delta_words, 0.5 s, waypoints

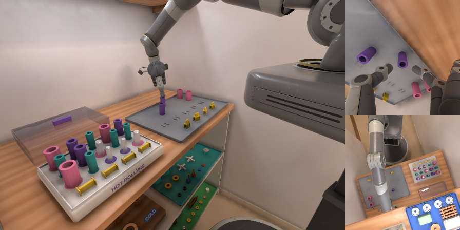R -68 294 943, 17 98 6, -14 -3 99, 51, tips 0 -38 176, 30 125 157, 0 36 178, -30 125 157. Base. Camera 392, -1 43 90, 100 2 0

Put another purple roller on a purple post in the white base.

R right 2 down 5 away 3 tipaway 0 close 2t500502500i500499500m500498500r500500500 B500500500
